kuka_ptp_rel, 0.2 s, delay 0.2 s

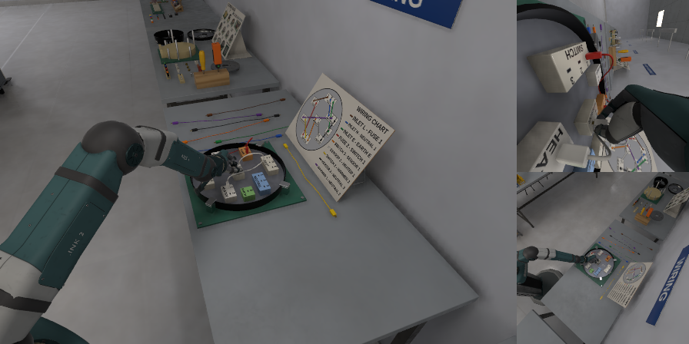R joints 2 60 80 -21 -49, 819 -42 62, 50 -47 -73, 80 57 18, 0, tips 10 39 122, 16 59 126, 6 45 63. Torso joints 625. Base. Camera 43 -398 766, 72 26 -65, 34 -94 0

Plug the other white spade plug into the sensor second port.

; hold
